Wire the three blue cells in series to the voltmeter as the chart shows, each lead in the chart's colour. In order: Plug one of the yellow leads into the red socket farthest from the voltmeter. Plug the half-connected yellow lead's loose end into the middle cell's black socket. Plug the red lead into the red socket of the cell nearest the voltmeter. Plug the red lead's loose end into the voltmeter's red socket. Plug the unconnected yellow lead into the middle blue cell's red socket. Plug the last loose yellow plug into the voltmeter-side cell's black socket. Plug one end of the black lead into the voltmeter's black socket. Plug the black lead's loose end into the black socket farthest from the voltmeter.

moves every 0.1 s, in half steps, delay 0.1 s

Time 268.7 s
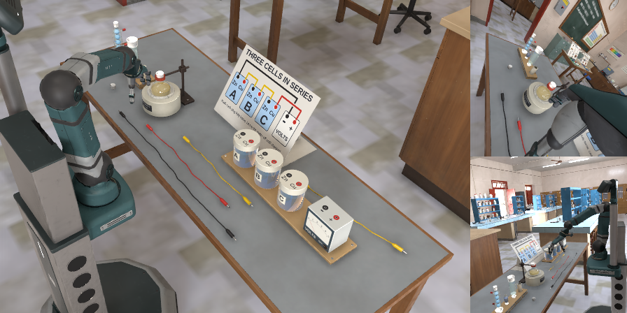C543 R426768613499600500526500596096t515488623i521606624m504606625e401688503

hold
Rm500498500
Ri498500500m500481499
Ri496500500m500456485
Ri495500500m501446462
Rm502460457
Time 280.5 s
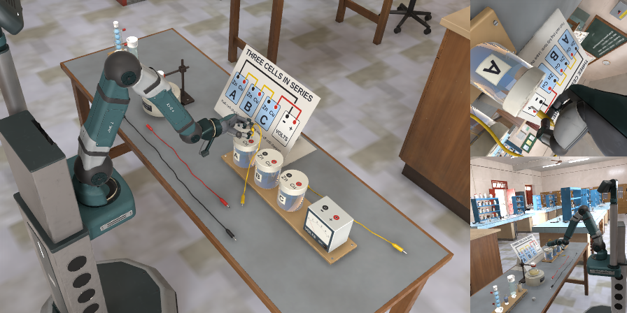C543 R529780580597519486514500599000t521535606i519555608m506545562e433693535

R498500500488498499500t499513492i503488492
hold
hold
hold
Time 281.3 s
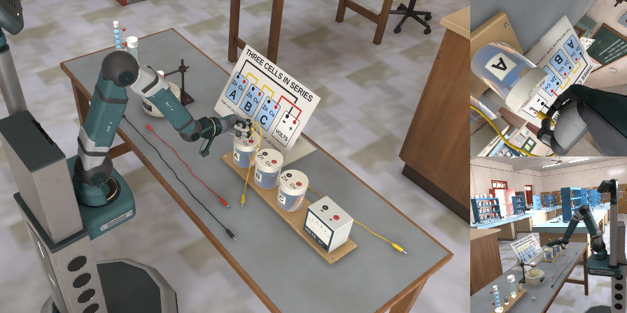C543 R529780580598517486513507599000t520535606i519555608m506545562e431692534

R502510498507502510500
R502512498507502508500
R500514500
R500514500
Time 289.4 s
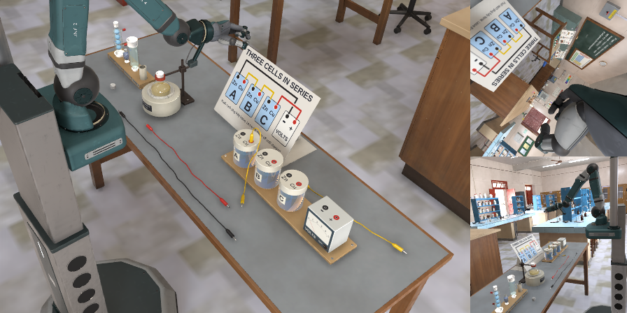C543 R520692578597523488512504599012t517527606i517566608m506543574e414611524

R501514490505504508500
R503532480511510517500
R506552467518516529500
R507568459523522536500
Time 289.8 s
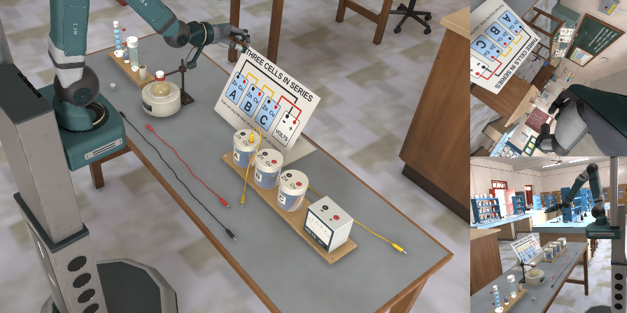C543 R520695576595529486515501599012t517527606i517566608m506543574e415611525

R507578453527526540500
R506582451527530540500
R506582449527532538500
R506584449527534538500
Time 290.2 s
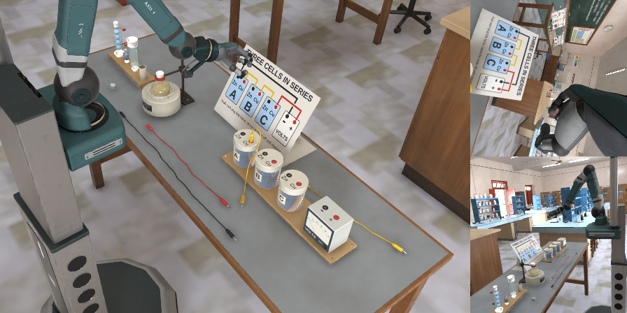C543 R521713566578558478535490593012t517527606i517566608m506543574e422613527

R504586450527534536500
R504586452525536534500
R502586452524536532500
R500588452522536528500
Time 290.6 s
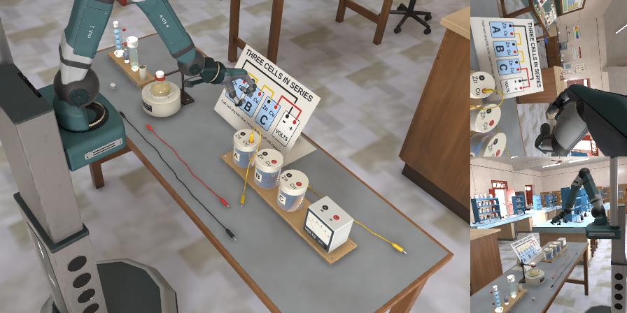C543 R521733555552582474561486578012t517527606i517566608m506543574e435617529

R495590454520534527500
R491590459518532523500
R487592463515528519500
R488594467515526515500
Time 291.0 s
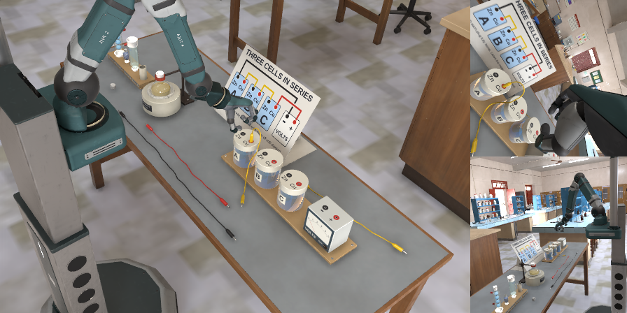C543 R519753546527594478581490557012t517527606i517566608m506543574e450624530

R492592475515524513500
R496588478515524511500
R499582482515524509500
R503578486515522509500
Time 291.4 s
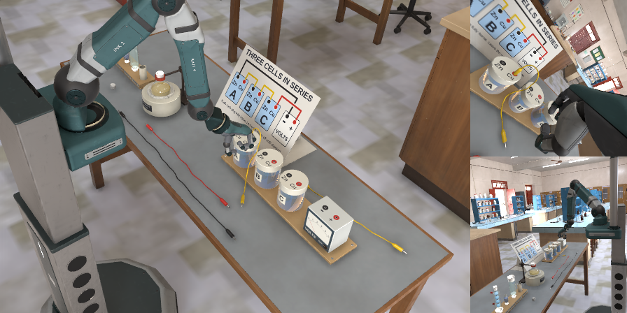C543 R517774541513598485592494540012t517527606i517566608m506543574e466637530

R507576489515522507500
R511574491515522507500
R512574493516524505500
R512574493516524505500
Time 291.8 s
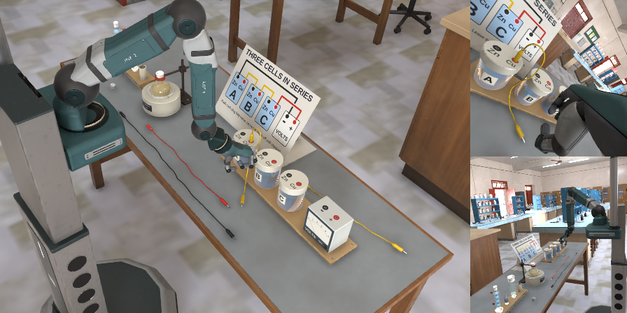C543 R518791539505600495597496522012t517527606i517566608m506543574e478652530

R514574493514524505500
R514572495514522505500
R510558495512518503500
R506540496508514501500
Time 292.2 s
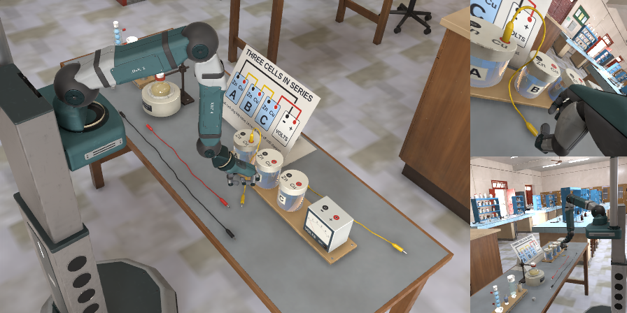C543 R520808538500600506600499504012t517527606i517566608m506543574e485668529

R504520496
hold
R500498500500500500500
hold
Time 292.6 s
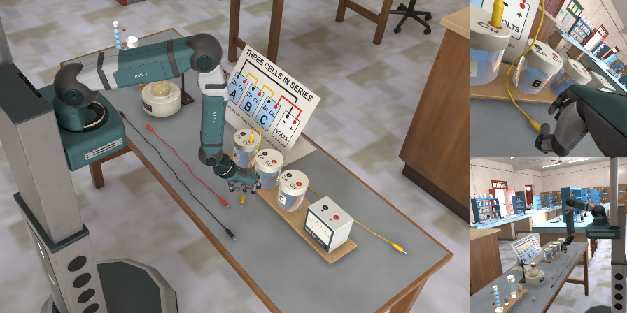C543 R521813538500599510600500498012t517527606i517566608m506543574e487673528

hold
hold
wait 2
R500518502
R500536504
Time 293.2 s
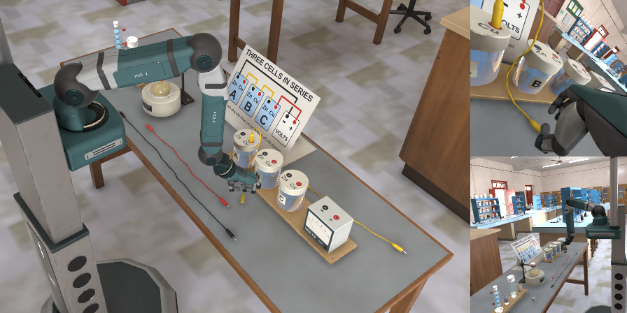C543 R521813538500599510600500498012t517527606i517566608m506543574e487673529

R500542504
R500540502t501504500i501495500
R500534502
R500524500i501495500
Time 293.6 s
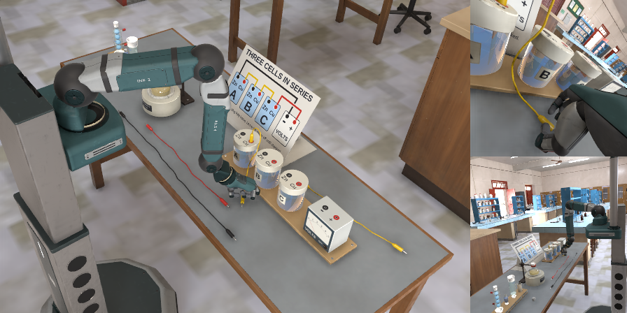C543 R521822539500599510600501498009t517529606i518564608m506543574e489681529

R500512500t500502500i500498500
R500502500498498500500t500502500
R500498500494490498500t500499500i500499500
R502498502488482499500t500503498i500495498m500500499
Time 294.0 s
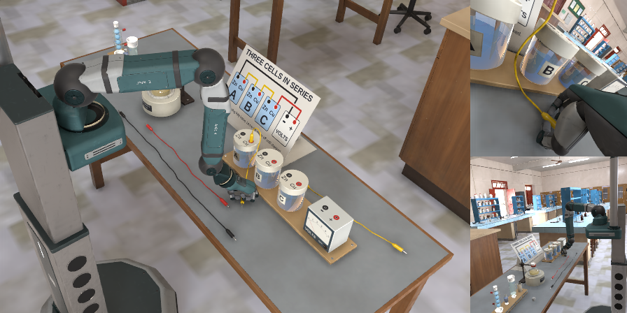C543 R521825539500600509600500500005t518532607i518561608m506543574e489684529

R502498502480470497500t501507496i502491496m500500497
R500498502472460496500t500501500i500501500m500500501
R500498502469456494500i500501500m500500501
R500498502469456492500m500500499
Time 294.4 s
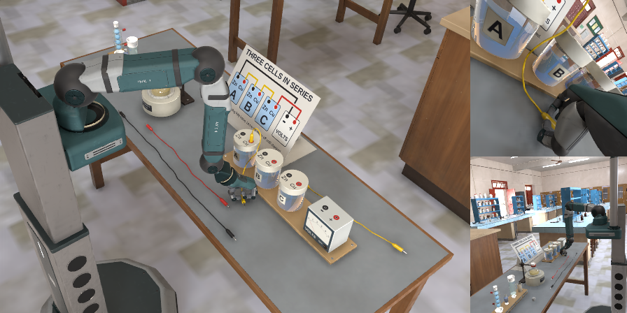C543 R522824538502600492597500524002t518534606i519558607m506543573e489684531

R500498502469456488500i500498500m500500497
R500500502469456484500
R498500502469458482500
R498500502473464482500
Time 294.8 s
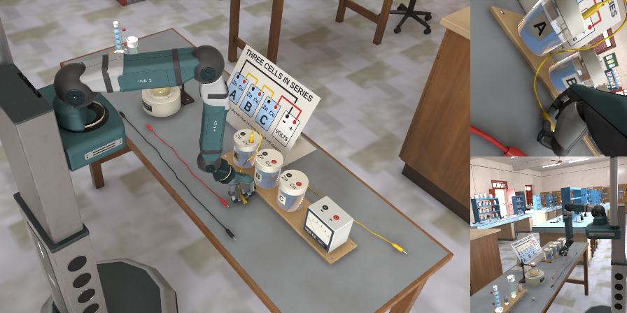C543 R523824538519594472584500555002t518533606i519557607m507543571e489684533

R498502502479474484500m500500501
R498504502485482487500t500501500
Rt500504499i500497499
R500502500498498498500t501507497i501494497m500500497
